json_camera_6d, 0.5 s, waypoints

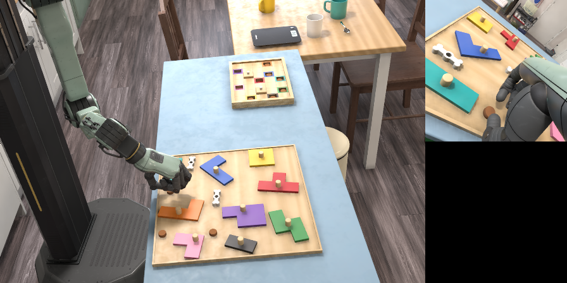R -125 143 1501, 11 78 61, 99 -5 -12, 14, tips 22 33 129, 23 80 131, 8 53 90, -13 49 80. Base. Camera 1848, -9 -78 -61
{"arm": {"position": [-0.125, 0.143, 1.501], "rotation": [0.063, -0.619, 0.783, 0.992, -0.046, -0.116], "gripper": 0.014, "thumb": [0.022, 0.033, 0.129], "index": [0.023, 0.080, 0.131], "middle": [0.008, 0.053, 0.090], "ring": [-0.013, 0.049, 0.080]}, "base": [0.000, 0.000, 0.000]}

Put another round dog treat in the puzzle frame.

{"arm": {"position": [-0.124, 0.155, 1.512], "rotation": [0.054, -0.620, 0.783, 0.993, -0.051, -0.109], "gripper": 0.014, "thumb": [0.022, 0.033, 0.130], "index": [0.023, 0.080, 0.130], "middle": [0.008, 0.053, 0.090], "ring": [-0.013, 0.049, 0.080]}, "base": [0.000, 0.000, 0.000]}
